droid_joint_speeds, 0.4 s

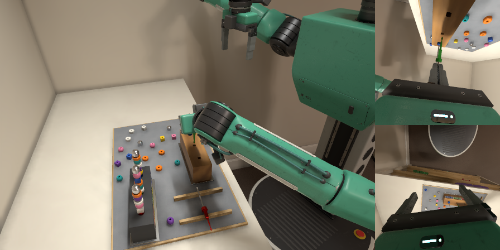R joints 139 62 -101 135 -51 97 -107, 331 -248 300, 1 1 -100, 0 100 1, 110. L joints 73 15 -67 85 113 -64 -50, 569 -145 171, -27 -81 -52, 95 -32 1, 2. Torso joints 518. Camera 906 372 587, -42 -70 -57, -84 54 -3

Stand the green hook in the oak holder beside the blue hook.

[0.00, 0.00, 0.00, 0.00, 0.00, 0.00, 0.00, 0.00, -0.10, -0.01, -0.02, -0.02, -0.04, 0.02, -0.08, 1.00, 0.000]
